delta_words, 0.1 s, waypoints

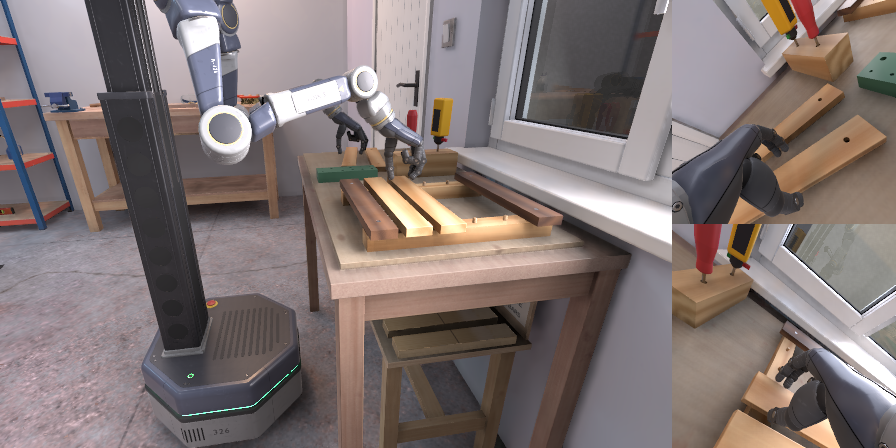R 159 222 850, 1 100 3, 99 -1 14, 37, tips 15 19 127, 25 71 127, 7 70 128, -10 40 66, -21 39 59. L 49 252 1298, -1 100 0, -100 -1 7, 60, tips 15 -9 125, 24 -84 125, 6 -84 126, -10 -40 66, -22 -39 60. Base. Camera 1065, -1 39 92, 100 2 0

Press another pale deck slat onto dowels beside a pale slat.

R up 5 near 1 tipaway 0 close 14t500510498i498491498m500494498r500500500l500500500 L left 1 up 1 tipaway 0 open 1t500500500i500500500m500500500r500500500l500500500 B500500500
